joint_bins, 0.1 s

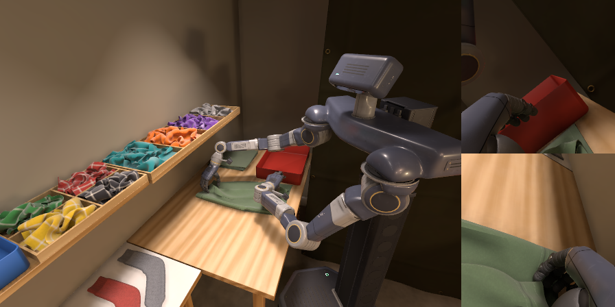R joints 63 62 -74 57 81 -65 -47, 553 -424 33, -9 -6 -99, 84 53 -10, 61, tips 15 9 124, 21 84 126, 4 84 126, -12 85 122, -27 87 109. L joints -33 42 -53 52 110 -54 -90, 188 -335 51, -37 -49 -79, 48 62 -62, 96, tips 15 11 123, 21 -106 124, 4 -106 125, -13 -107 122, -28 -103 103. Torso joints 561. Base. Camera 525 676 801, -7 -89 -46, -99 11 -6

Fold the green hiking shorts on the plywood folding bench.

130 128 128 129 128 128 129 161 128 128 128 128 128 128 128 128 128 128 128 128 128 128 128 126 126 132 124 134 125 121 255 128 128 128 128 128 128 128 128 128 128 128 128 128 128 128 128 128 128 128
